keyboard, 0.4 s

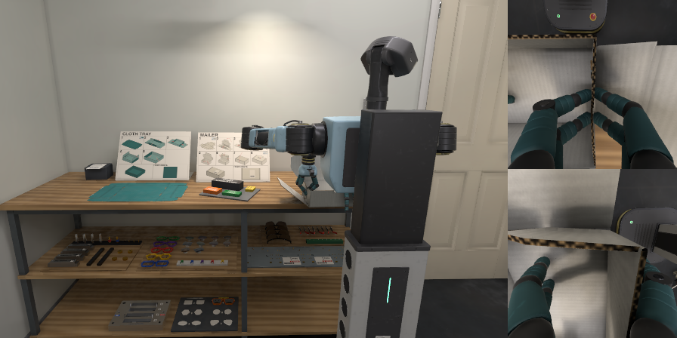R 429 504 1367, -1 100 5, 4 5 -100, 112, tips 19 -66 131, 19 66 131, -19 67 131, -19 -66 131. L 252 464 1412, 0 100 1, -100 0 -5, 0, tips 19 7 131, 19 -7 124, -19 -7 125, -19 7 125. Base. Camera 514, 0 25 97, 100 -1 0

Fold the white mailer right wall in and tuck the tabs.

R> x14 thumb 0 10 -1 middle 0 -1 0 ring 0 11 -1 L> f4 thumb 0 -8 -5
